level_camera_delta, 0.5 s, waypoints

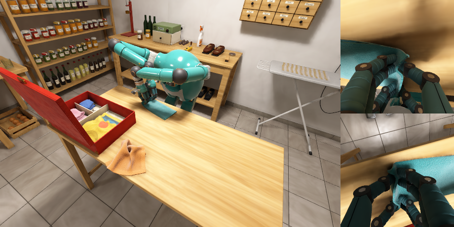R -105 686 1026, 9 98 -19, 75 -19 -63, 0, tips 0 -11 145, 12 6 147, -12 7 147. L -152 686 970, 21 98 -6, -73 20 65, 0, tips 0 9 145, 12 -8 146, -12 -7 147. Base. Camera 714, 3 63 78, 100 -5 0

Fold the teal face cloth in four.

R515470490508501510499t500527484i500477487m500479488 L515470490508499509500t500473484i500519491m500522488 B500500500
